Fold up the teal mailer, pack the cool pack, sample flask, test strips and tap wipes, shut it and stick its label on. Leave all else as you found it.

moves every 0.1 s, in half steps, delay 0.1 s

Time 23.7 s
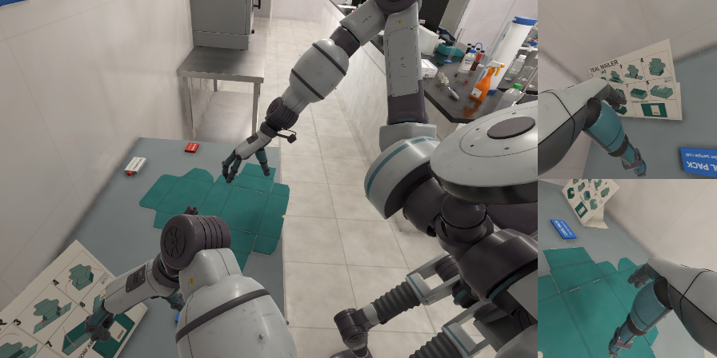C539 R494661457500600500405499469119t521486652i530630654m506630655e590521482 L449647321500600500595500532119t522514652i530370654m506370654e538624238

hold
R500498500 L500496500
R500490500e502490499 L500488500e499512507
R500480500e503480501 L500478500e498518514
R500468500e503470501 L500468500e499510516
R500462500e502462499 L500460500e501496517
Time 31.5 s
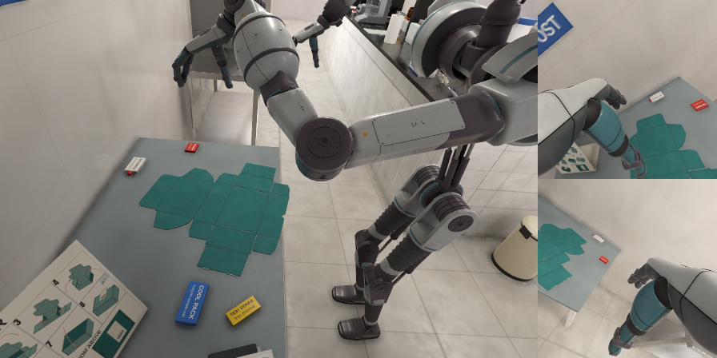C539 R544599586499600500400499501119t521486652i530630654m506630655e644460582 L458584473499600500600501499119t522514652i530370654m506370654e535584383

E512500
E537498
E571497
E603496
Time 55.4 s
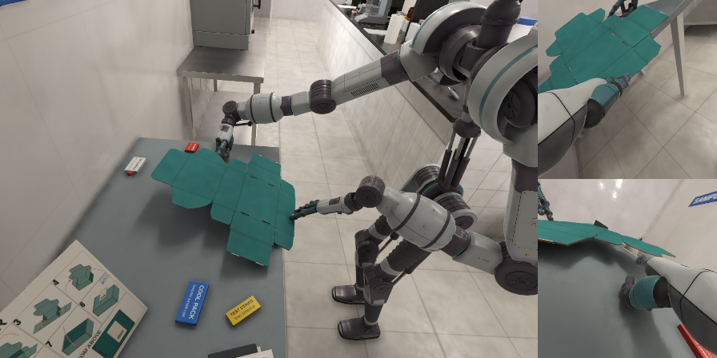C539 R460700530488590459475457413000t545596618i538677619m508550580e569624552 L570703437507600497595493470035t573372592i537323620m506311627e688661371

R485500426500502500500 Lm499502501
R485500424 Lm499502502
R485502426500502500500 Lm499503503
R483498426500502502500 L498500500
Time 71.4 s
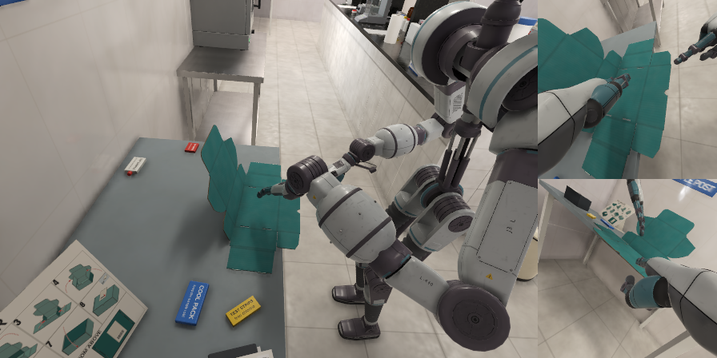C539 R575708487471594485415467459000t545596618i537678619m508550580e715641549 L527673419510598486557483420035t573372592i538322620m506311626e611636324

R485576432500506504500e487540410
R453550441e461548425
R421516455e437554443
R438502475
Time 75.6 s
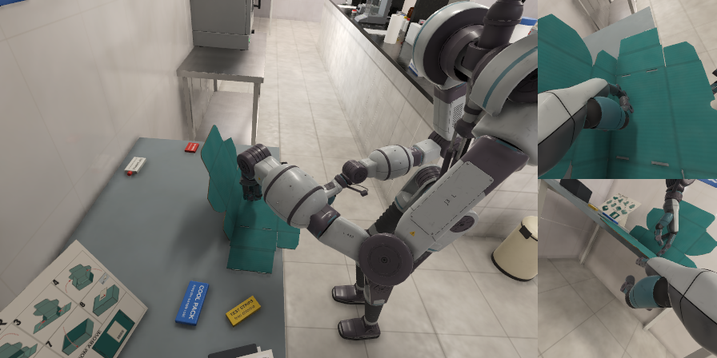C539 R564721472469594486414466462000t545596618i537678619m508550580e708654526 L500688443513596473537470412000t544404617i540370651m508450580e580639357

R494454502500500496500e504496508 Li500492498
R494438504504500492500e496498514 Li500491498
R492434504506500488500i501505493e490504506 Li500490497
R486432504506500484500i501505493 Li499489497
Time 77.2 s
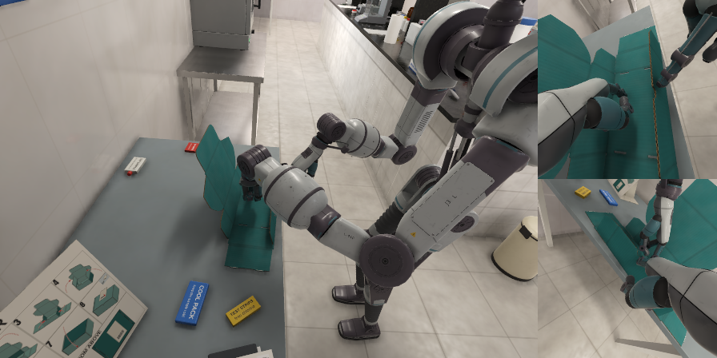C539 R548683475514599506409515460000t545596618i536678619m508550580e657668530 L500688443512596473537471412000t544404617i539358647m508450580e580639356

R446502501508500476500i502504494 Li501497499
R452508501508500480500i503501497e416496489 Li501497499
R460512501506502484500i503498501e432490505 Li501498499
R468518502506502488500i501497504e448490515 Li502497499
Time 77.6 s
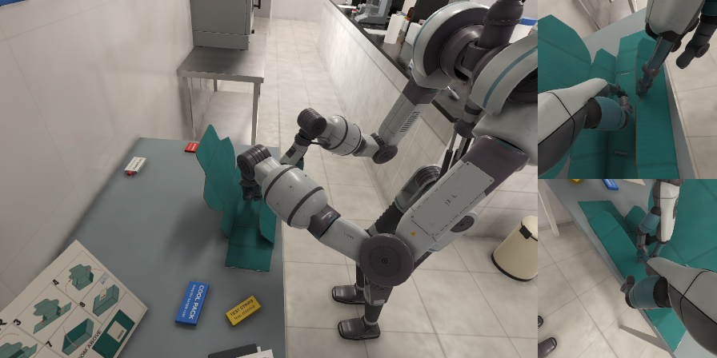C539 R539682476528595512413531461000t545596618i538679616m508550580e637667528 L500688443512596473537471412000t544404617i540359648m508450580e580639356

R474524502506502488500i499497505e458490515 Li502498499
Ri495495507e468494508 Li502499500
R486524500i492495506 Li503498499
R488524502506502486500i490499502 Li503499499
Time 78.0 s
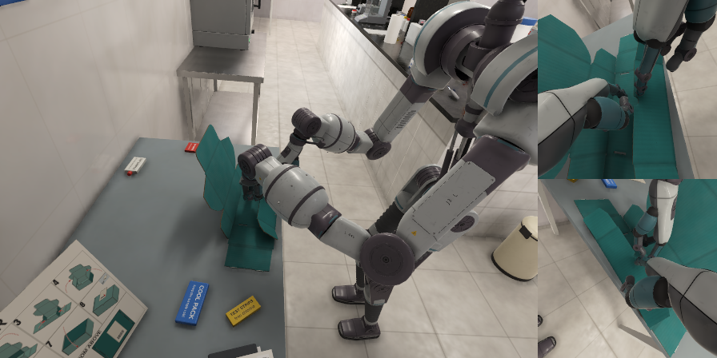C539 R536681476528595512413531461000t545596618i540674623m508550580e631666532 L500688443512595473538470412000t544404617i539359648m508450580e580639357

Ri489503497
Ri490507492 Li503501500
Ri491505493 Li503504501
Ri493505493 Li503505502
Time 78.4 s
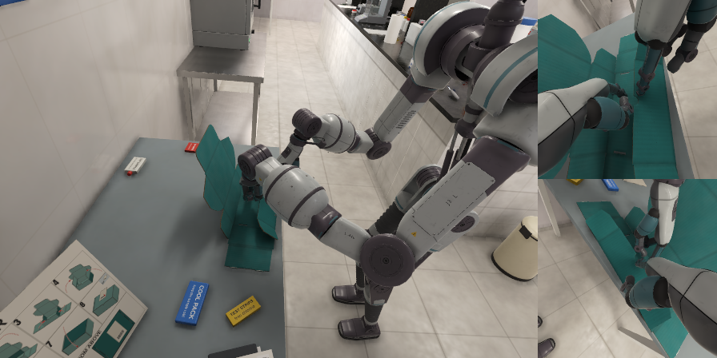C539 R536682476528595512414530459000t545596618i536674624m508550580e632666533 L500688443512596473538471412000t544404617i540359648m508450580e580639356

Ri494506493
Ri496506493
Ri497505493 Li503505502
Ri498505493 Li503506502
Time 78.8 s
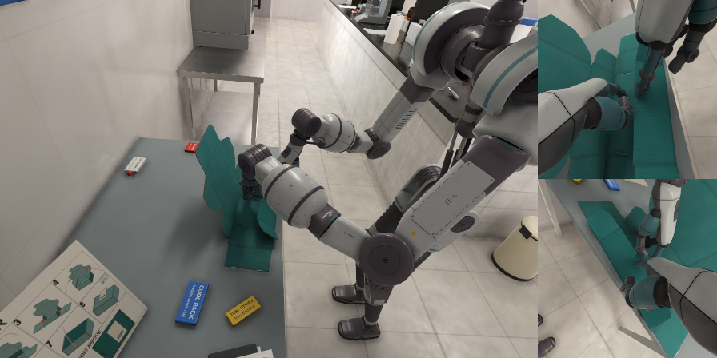C539 R536682476528595512414530459000t545596618i536675623m508550580e632666533 L500688443512595473538470413000t544404617i540360648m508450580e580639357

R490518502508508488500i499505493 Li503507503
R512510502504508496500i499506492
R538500501498506508500i498507490 Li502507503
R558502499492506520500i498507491 Li501507503
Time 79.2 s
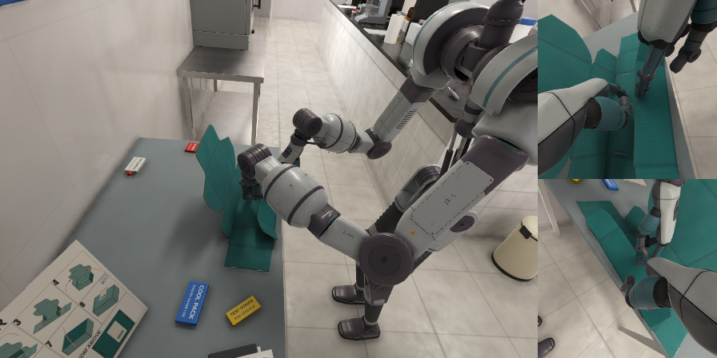C539 R537682476527596512413529460000t545596618i538677619m508550580e634666534 L499688444512596473539470413000t544404617i541362649m508450580e580639357

R570512497486504528500i498504496
R574534497484502532500i500496506 Li500507502
R570542499486500532500i502492511 Li500507502
R554528517490494524500i503488515 Li500508503
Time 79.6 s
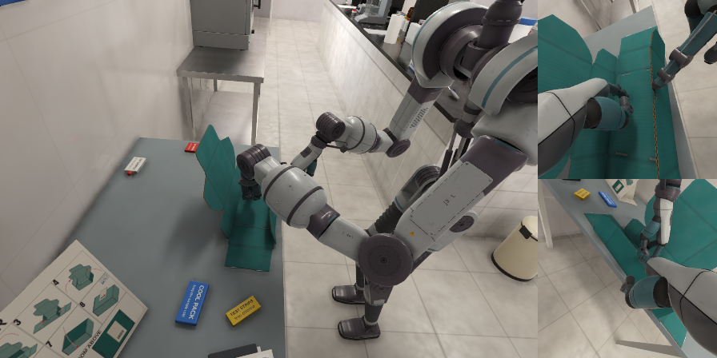C539 R550684475507600502409508460001t545596618i536684610m508550580e661665540 L499688444512596473538471412000t544404617i541362649m508450580e580639357

R535498537494488514500i502493508 Li500508503
R515466558498484504500i500499500
R503446568500480496500i499503496 Li500509503
R495434572502478492500i499504496 Li500509503
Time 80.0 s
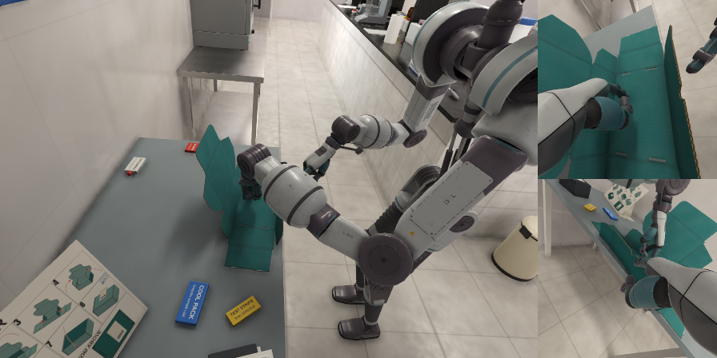C539 R558684481495600498412494454000t545596618i539673624m508550580e677657554 L499688444512596473538470412000t544404617i541362649m508450580e580639357

R495436568504480490500 Li499509503
R495460542502486492500 Li499509503
R496488516
hold
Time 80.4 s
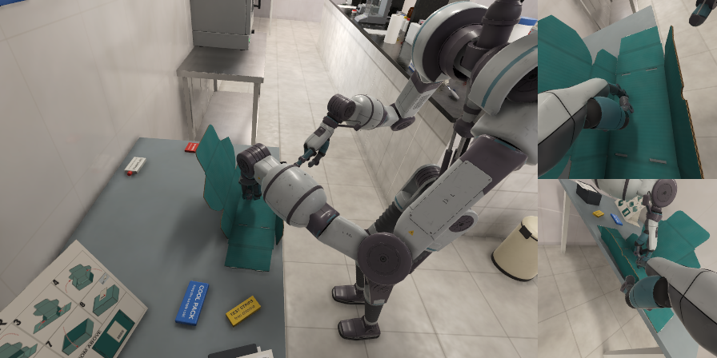C539 R558671494499600499418499442000t545596618i538677620m508550580e668648572 L499688444512596473538470412000t544404617i541364649m508450580e579639357

hold
R496502500
Re502504492 Li500510504
hold
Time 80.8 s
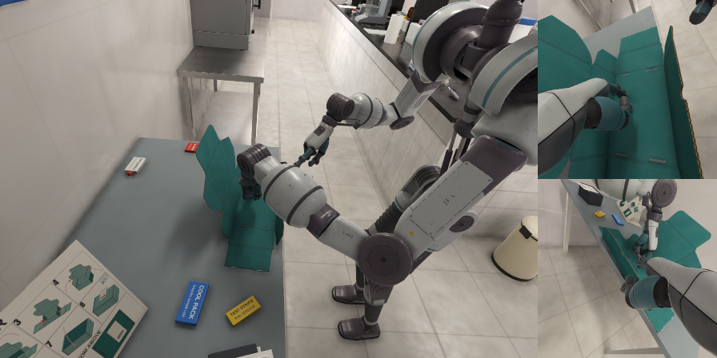C539 R558671494500600499419499442000t545596618i538677620m508550580e668648573 L499688444512596473538471412000t544404617i540363649m508450580e580639357

hold
Rt499500499i502459530
Ri503460529
Ri502470519 Li499510503
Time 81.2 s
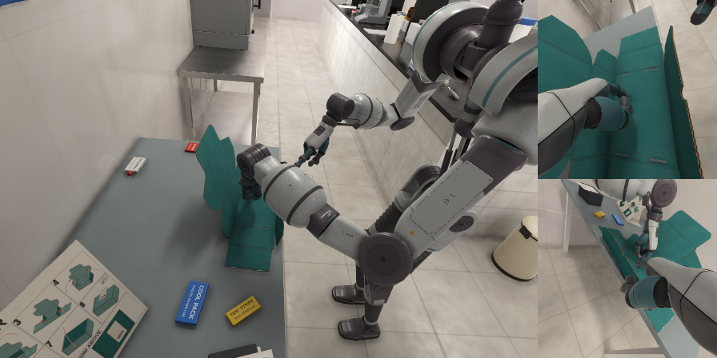C539 R558671494500600499419499442000t545596617i539668630m508550580e668648572 L499688444512596473538471412000t544404617i540363650m508450580e580639357

Ri500490504
Li499510503
hold
Li499510504
hold
Li499511504
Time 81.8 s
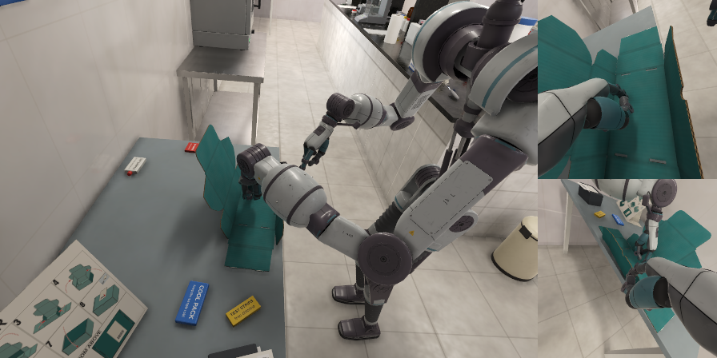C539 R558671494500600499419499442000t544596617i540636649m508550580e668648572 L499688444512596473538471412000t544404617i540363649m508450580e580639357

R478500516500496500500
R449496543500486500500 Li499510503
R423492565500478500500
R413492573500474498500 Li500511503
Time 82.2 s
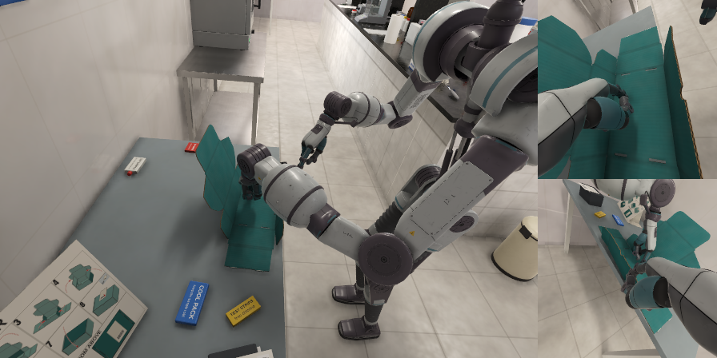C539 R554670497500600499421499438000t544596617i540636649m508550580e664646576 L499688444512596473538471412000t544404617i540363650m508450580e580639357

R411492571500474498500e423462549 Li500511503
R413492569500476500500e427468535
R415492567498476500500e428470529
R413494567500476498500e426472523
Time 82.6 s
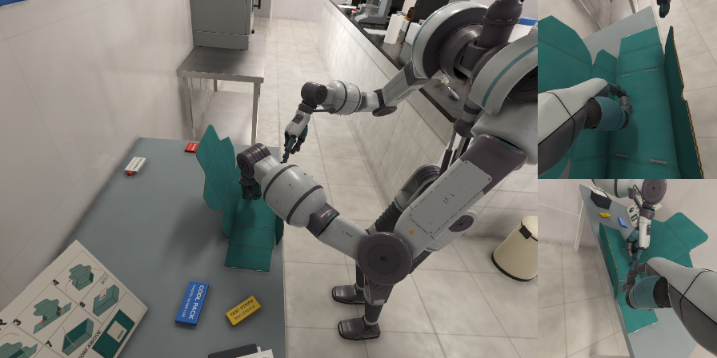C539 R537668512500600500434500425000t544596617i540636649m508550580e648638586 L499688444512596473538471412000t544404617i540364649m508450580e580639357

R411508561498476496500e420482509 Li499511504
R413532551498476492500e414494491
R415556543496476486500
R415564537496478484500
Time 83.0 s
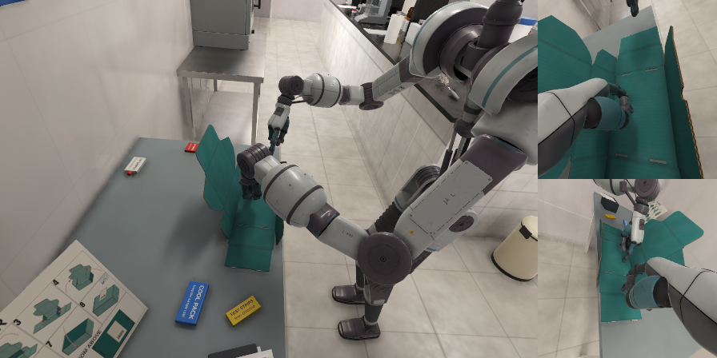C539 R520669525503600499448500415000t544596617i540636649m508550580e632634588 L499688444512596473538471412000t544404617i540364649m508450580e580639357

R414568533496478484500
R414570531498480484500
R408562525496484482500
R400554512496492478500
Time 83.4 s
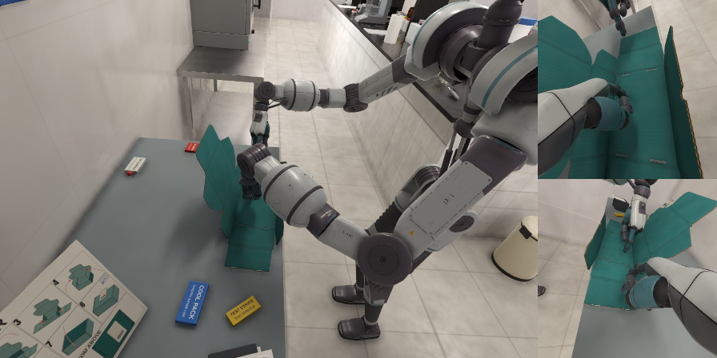C539 R504682532515599496463502407000t544596617i540636649m508550580e610634580 L499688444512596473538471412000t544404617i540364649m508450580e580639357

R406546489494498474500 Li500512504
R423540467492500470500
R451536449492500468500
R477532436492502468500
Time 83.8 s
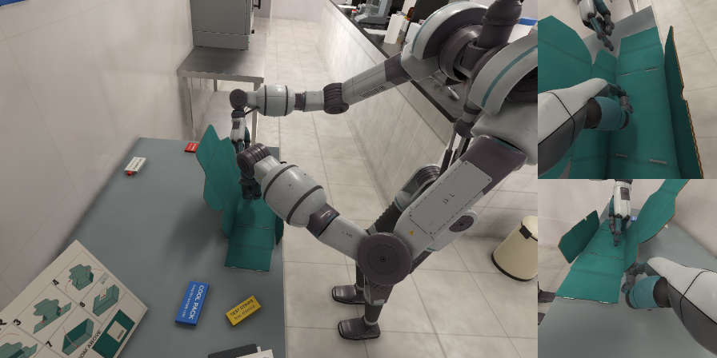C539 R487692531533594490467502406000t544596617i540636649m508550580e583630564 L499688444512596473538471412000t544404617i540364650m508450580e579639357

R505526444496502476500 Li499511504
R532516470
R548504489502504502500
R554498493504506510500
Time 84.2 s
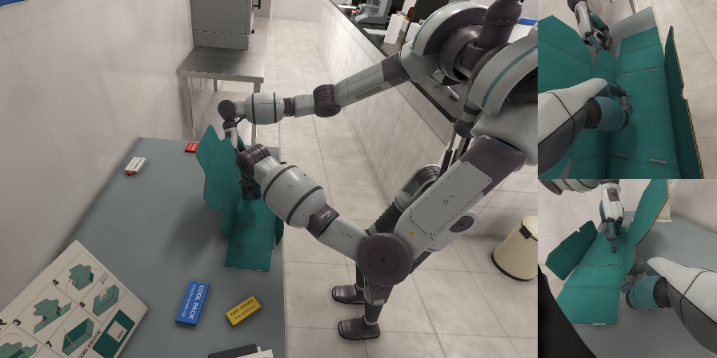C539 R487696520548587486467503406000t544596617i540636649m508550580e575630554 L499688444512596474538471412000t544404617i541364650m508450580e580639357

R556494485506510518500i500499501
R558490475506518524500i501499501
R556490467506522528500i501500501
R549490463506522530500
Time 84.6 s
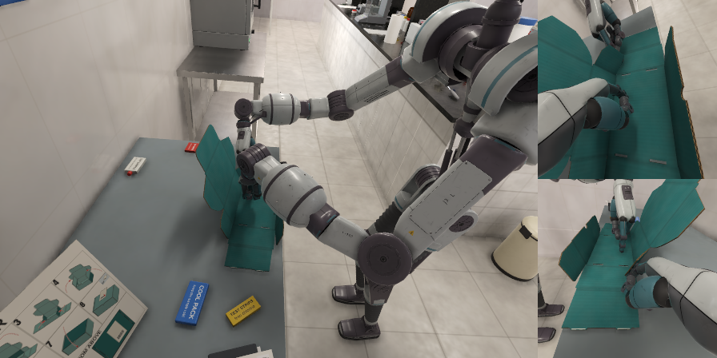C539 R499694517536592487459503409000t544596617i539635650m508550580e596639565 L499688444512596473538471412000t544404617i540364650m508450580e580639357

R539492461508520532500
R531494460511516534500i502500499
R521494458515514534500 Li499511503
R515496454514512530500i502502499
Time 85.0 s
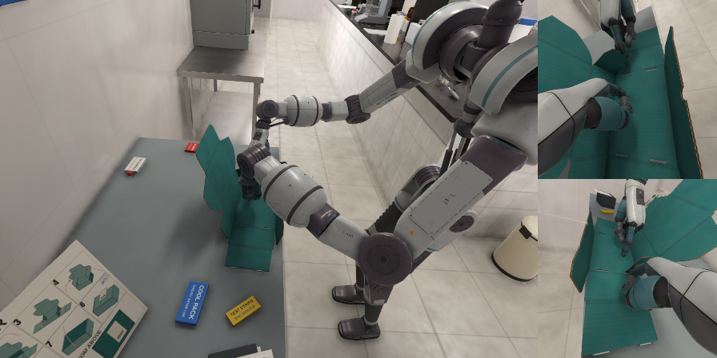C539 R507692510512599491446499416000t544596617i540635650m508550580e617644572 L499688444512596473538471412000t544404617i540364650m508450580e580639357

R507496448514510526500i501502499
R497498446512508522500
R485502446510504520500
R475508450508502518500i500502499
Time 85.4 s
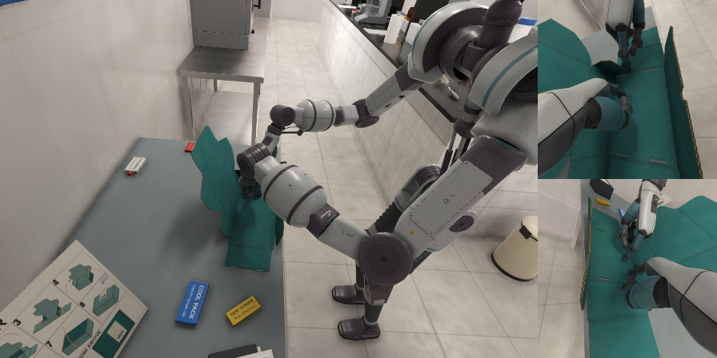C539 R509690500493600501440496420000t544596617i541635650m508550580e626648570 L499688444512596473538471412000t544404617i540364650m508450580e580639357

R475510462506500514500
R484506482
Ri499502500
hold
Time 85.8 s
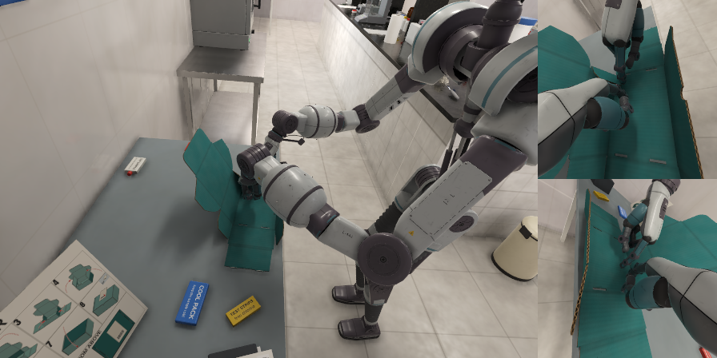C539 R505691493483598506440495420000t544596617i541636649m508550580e625651564 L499688444512596473538471412000t544404617i540364649m508450580e580639357

R504502514496500496500
R517500536494498486500 Li500511504
R517502558490496478500e503476538
R507506570486494474500e491474536
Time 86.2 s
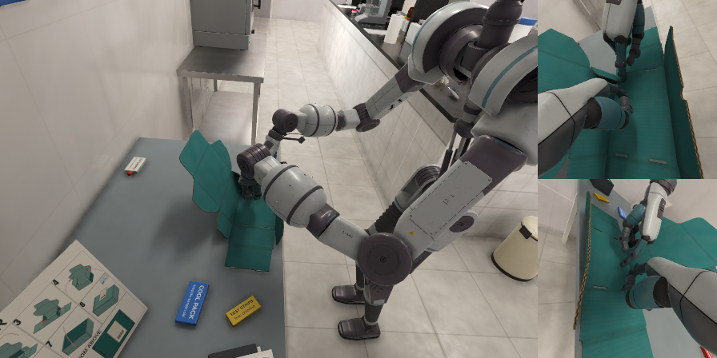C539 R507691496487599504440495420000t544596617i540637649m508550580e626650567 L499688444512596473538471412000t544404617i540364649m508450580e580639357

R495510568484492472500i500499500
R483512562486490472500
R501508558490490484500
R541506561498492506500 Li499512503
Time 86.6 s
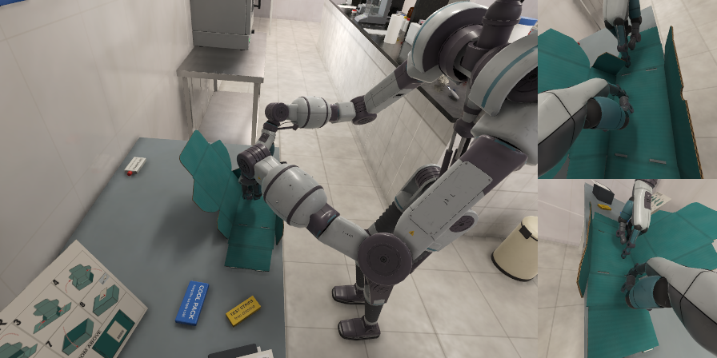C539 R508691509504600493444497417000t544596617i540636650m508550580e622645573 L499688444512596473538471412000t544404617i540364650m508450580e580639357

R561504551502494516500
R538502527
hold
hold
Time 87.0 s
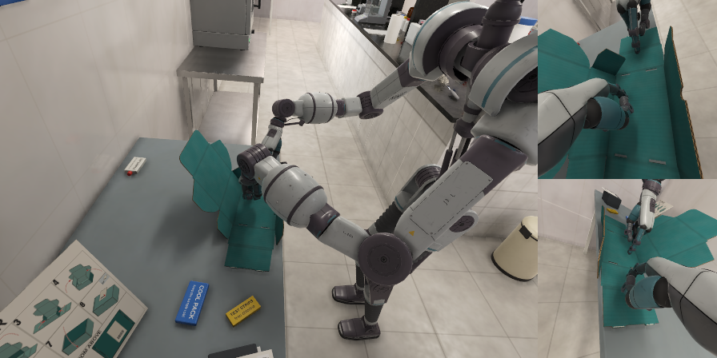C539 R516691518499600493448493415000t544596617i540636650m508550580e633641581 L500688444512596473538471412000t544404617i539364649m508450580e580639357

hold
Li499512504
hold
R496504502
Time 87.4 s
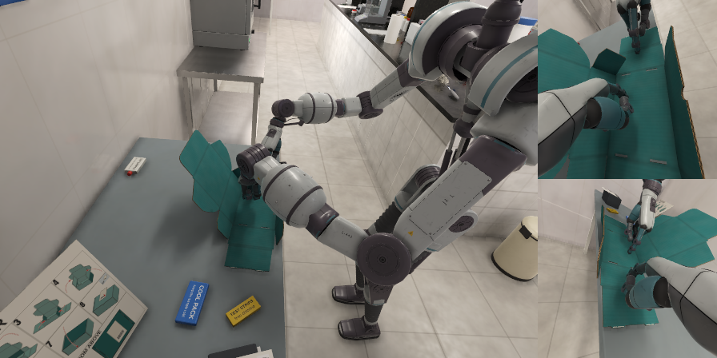C539 R516692518499600493448493415000t544596617i540636650m508550580e632641581 L499688444512596473538471412000t544404617i540364649m508450580e579639357

R496506500
R496506500
Li500512505
hold
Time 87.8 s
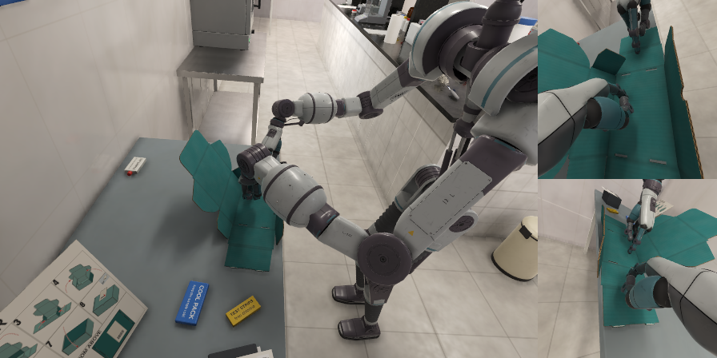C539 R516692518499600493448493415000t544596617i540636650m508550580e632641581 L499688444512596473538471412000t544404617i540364649m508450580e579639357

R502502504500500502500
R532504526502498512500 Li500511504
R569506545506498524500 Li499512504
R597508541506498524500e635470542 Li498512503
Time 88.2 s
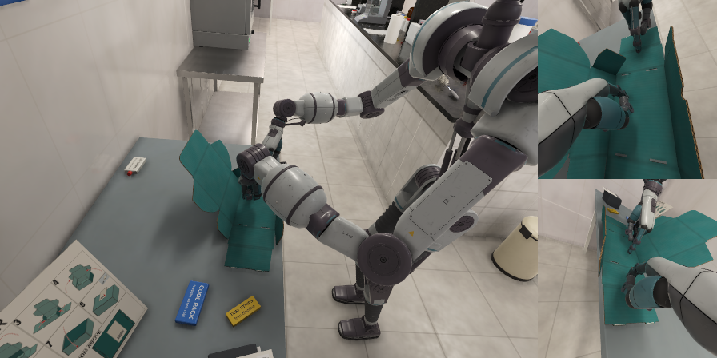C539 R518692520496600493449492414000t544596617i540636649m508550580e636640583 L499688444512596474538471412000t544404617i541364650m508450580e580639357

R604510516506500520500e630472526 Li498513503
R586512487510500520500e612486506 Li499512503
R561512463514502524500 Li500511503
R529512448516504528500
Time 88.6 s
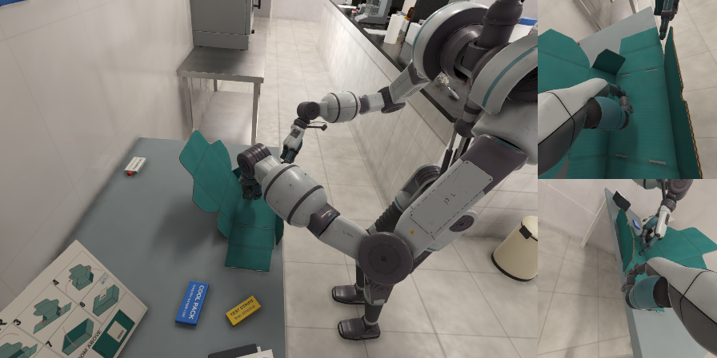C539 R537693524479598499451489414000t544596617i540636649m508550580e662635589 L499688444512596473538471412000t544404617i540365650m508450580e580639357

R501508444516504528500
R473504464512498518500
R454504491504494506500
R438504507500488500500e434498515 Li500512504
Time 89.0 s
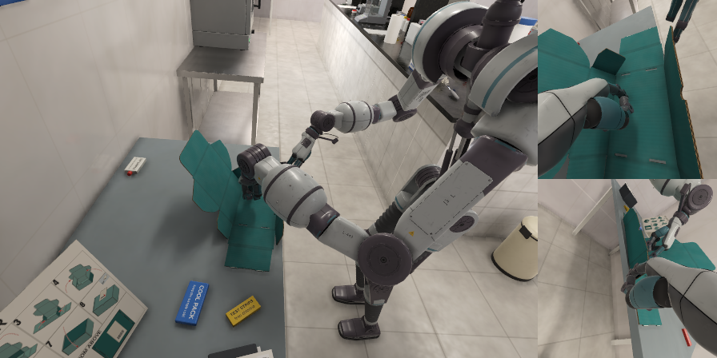C539 R539694515463592509452489413000t544596617i540636649m508550580e671641580 L499688444512596473538471412000t544404617i540363649m508450580e579639357

R436506505498484496500e422494519
R436500499496482492500e414492517
R438498491496484488500
R440496483494484486500
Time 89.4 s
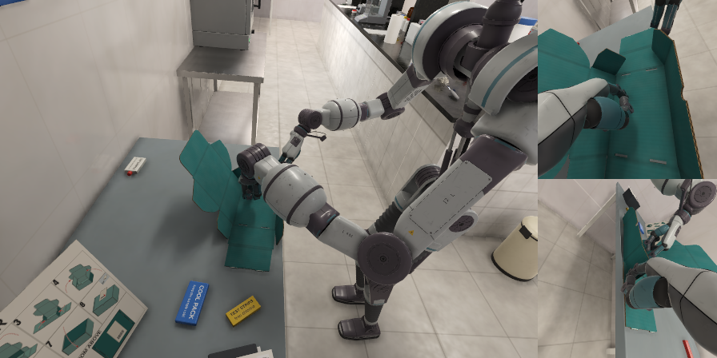C539 R527694515464593505461489409000t544596617i541636650m508550580e656640584 L499688444512596473538470412000t544404617i540364649m508450580e579639357

R444498473494484484500
R449498467494482484500
R455498463494482482500i499501500
R465500459496486486500
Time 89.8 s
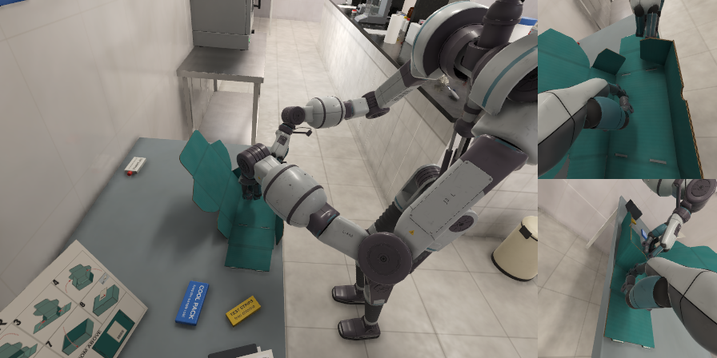C539 R517693510473596497471489405000t544596617i540635650m508550580e638641582 L499688444512596473538471412000t544404617i540364649m508450580e580639357

R473500454498488492500
R487502452500490498500 Li499512504
R493500452500490502500
R505504454500492504500i500502499
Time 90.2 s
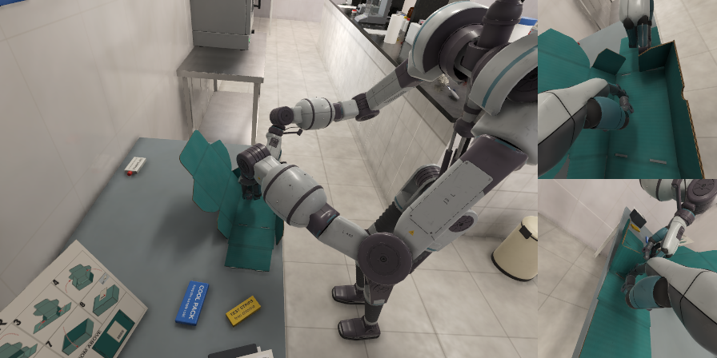C539 R512693501479598493480489403000t544596617i540635650m508550580e626643577 L499688444512596473538471412000t544404617i540364650m508450580e580639357

R509506460500494504500
R510506474
hold
Ri501501499
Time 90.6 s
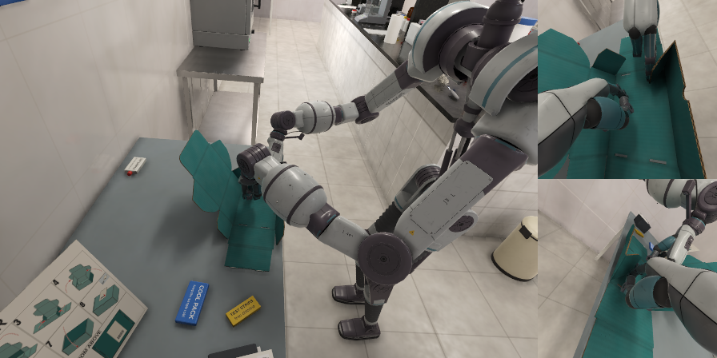C539 R514693493477597493485489402000t544596617i539636650m508550580e625645574 L499688444512596473538471412000t544404617i540364650m508450580e580639357

R494504504
R488502522500502498500
R483500542500506494500i501500500
R489502558500510494500
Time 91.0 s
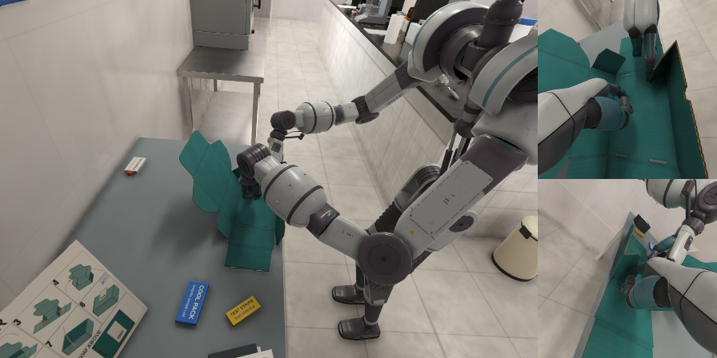C539 R513693494477597493484489402000t544596617i540637649m508550580e625644575 L499688444512596473538471412000t544404617i540364650m508450580e580639357

R499506560498512494500i501499501 L508532490
R515508560500512502500i500500501e544490527 L508494492
R521502556502514506500e556490529 L506450494i499512504
R525484548500516494500e540484527 L502408500482502494500
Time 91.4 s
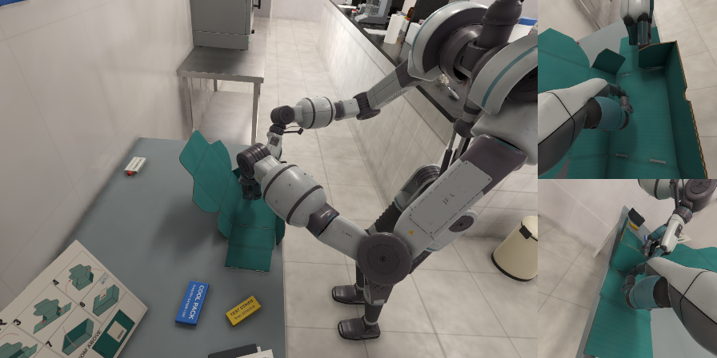C539 R513693507479598494476489404000t544596617i541637650m508550580e630642580 L500688444513595471538468413000t544404617i540368651m508450580e579639357

R521462538496520480500i500499500e512476524 L498384504i501493498
R522458532492522470500 L504398490496502498500i501489497
R526462526492524470500 L507420466502502500500i501491497
R536454515494530480500 L513456430510500502500i500496498
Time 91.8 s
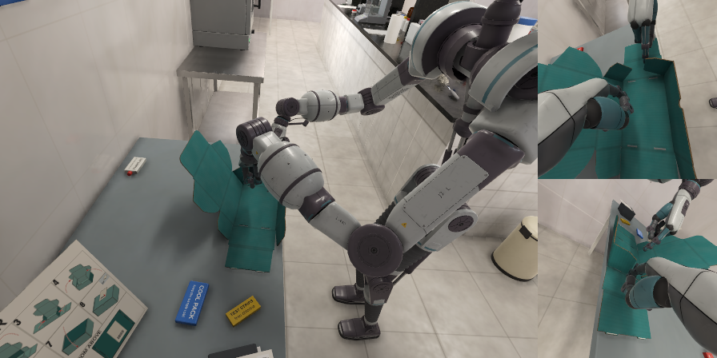C539 R518686515488599494462489408000t544596617i540636650m508550580e635637585 L500666443514593466536463414000t544404617i540368651m508450580e572632357

R548448505498536492500 L514486398514500504500
R558446497500538498500 L520506382518500504500
R558444495500538500500e572492513 L520504380520498506500
R554446495500538500500e570500501 L518506382520498506500
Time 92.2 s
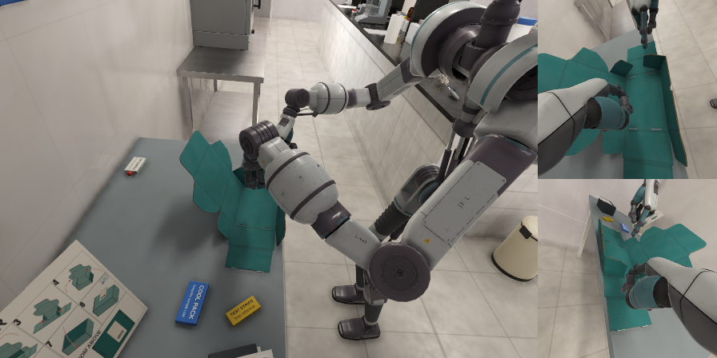C539 R527676517495600492441491420000t544596617i540636650m508550580e645633591 L502661426510596474536472411000t544404617i540364650m508450580e581630340

R548454495500536498500 L516510382518500506500
R530470496502524498500 L516508382518500508500
R512492498 L518508382518500508500
L516510382518500506500
